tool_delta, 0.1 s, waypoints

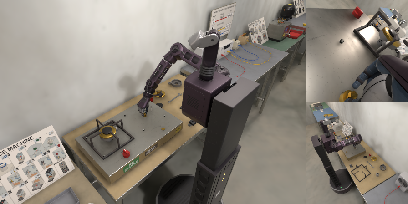R -56 919 1067, -1 100 0, -60 -1 -80, 10, tips 13 23 105, 13 55 105, 5 37 61, -9 34 53, -18 33 49. Base. Camera 1030, 0 61 79, 100 0 0

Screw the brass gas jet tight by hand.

R500497500500501431495t500504500i500495500m501500502r500500502l501500500 B501501501
